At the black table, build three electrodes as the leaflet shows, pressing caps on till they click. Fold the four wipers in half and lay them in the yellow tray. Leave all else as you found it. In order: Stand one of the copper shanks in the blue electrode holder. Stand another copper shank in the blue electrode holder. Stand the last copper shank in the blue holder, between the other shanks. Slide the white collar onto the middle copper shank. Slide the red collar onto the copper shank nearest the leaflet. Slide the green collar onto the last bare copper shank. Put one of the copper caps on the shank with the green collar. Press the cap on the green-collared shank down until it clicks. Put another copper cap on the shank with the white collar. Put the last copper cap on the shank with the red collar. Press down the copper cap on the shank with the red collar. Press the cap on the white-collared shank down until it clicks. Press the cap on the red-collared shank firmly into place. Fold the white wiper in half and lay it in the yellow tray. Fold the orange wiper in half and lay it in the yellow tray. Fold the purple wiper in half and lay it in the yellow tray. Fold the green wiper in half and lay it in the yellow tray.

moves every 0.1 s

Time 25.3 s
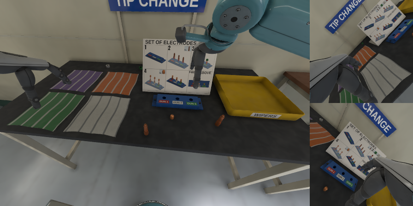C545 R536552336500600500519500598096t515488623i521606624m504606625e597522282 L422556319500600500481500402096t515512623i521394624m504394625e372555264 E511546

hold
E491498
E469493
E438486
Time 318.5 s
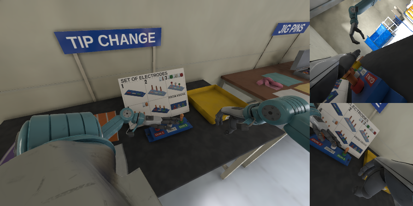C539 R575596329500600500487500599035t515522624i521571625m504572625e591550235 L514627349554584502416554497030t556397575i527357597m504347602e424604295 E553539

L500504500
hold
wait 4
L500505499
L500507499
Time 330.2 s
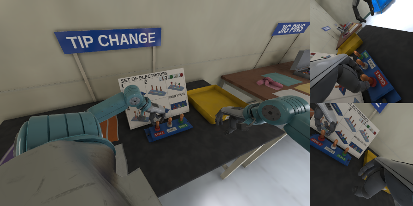C539 R575596329500600500487500599035t515522624i521571625m504572625e591550235 L505613351500600501410500457012t515473624i515434626m506456574e419587318 E553539

Lt500497500i501505500
Lt500496498i501508497
Lt502484494i504522492m500500497
Lt504471487i506531484
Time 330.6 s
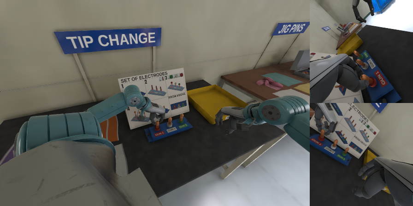C539 R575596329500600500487500599035t515522624i521571625m504572625e591550235 L505613351500600501410500457006t515469624i516440625m506456574e419587318 E553539

Lt504467485i506532484m500500497
Lt504466484i506532483m500500497
Lm500500497
Lm500500497
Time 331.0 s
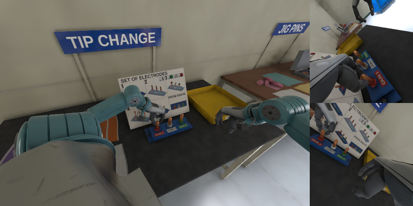C539 R575596329500600500487500599035t515522624i521571625m504572625e591550235 L505613351500600501410500457004t515468624i516441625m506456570e419587318 E553539

Lt505468485m500500497
Lt504469486i506531484m500500497
Lt504471487i506530485m500500497
Lt504472488i505529486m500500497
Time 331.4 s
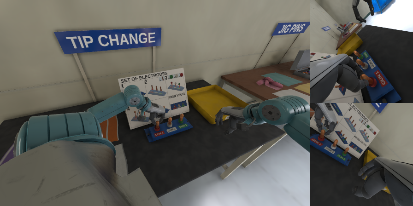C539 R575596329500600500487500599035t515522624i521571625m504572625e591550235 L505613351500600501410500457004t515468624i516441625m506456566e419587318 E553539

Lt504473489i505528487m500500497
Lt504474489i505527487
Lt504475490i504526488m500499498
hold
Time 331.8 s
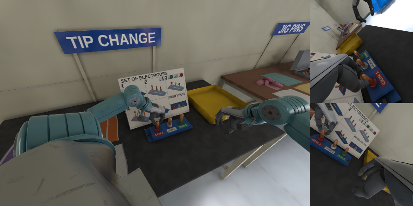C539 R575596329500600500487500599035t515522624i521571625m504572625e591550235 L505613351500600501410500457005t515468624i516441625m506455563e419587318 E553539

hold
hold
L499500499500500498500
L498500498501500497500
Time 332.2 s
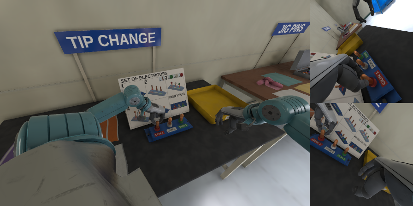C539 R575596329500600500487500599035t515522624i521571625m504572625e591550234 L505613351501600500410501457005t515468624i516441625m506455562e418587317 E553539

L496500498502500496500
L495500498502500496500t504474489i505527487
L495500498502500497500
L496500498501500497500
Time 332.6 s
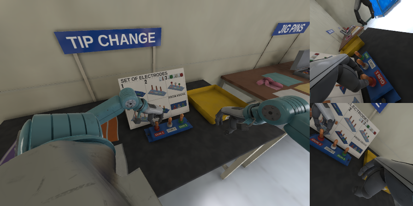C539 R575596329500600500487500599035t515522624i521571625m504572625e591550234 L504613350507600503410508457005t516467624i516440625m506455562e416589311 E553539

L496500498t504472488i506529486
Lt504472488i506531485
Lt504471487i506533483
Lt504472488i507533484
hold
L498499498t504474489i506532485
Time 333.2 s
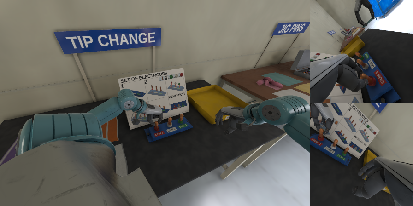C539 R575596329500600500487500599035t515522624i521571625m504572625e591550234 L503613350508600504410509457004t515465623i515439626m506455562e415590309 E553539

hold
Lt504477490i506530486
Lt504478491i506529487
Lt503479492
L498499499t503480492i505528488
L498498499
L497497499i505527488
L497496498
L498495498i504529487
L498494498t503479492i505531486
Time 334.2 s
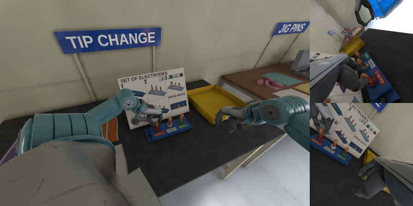C539 R575596329500600500487500599035t515522624i521571625m504572625e591550234 L503613349508600503410509457004t516465623i516438626m506455562e415589309 E553539

L497492499
L497492499
L497492499501500500500t502478491i505530487
L497492499t502480492i505529488
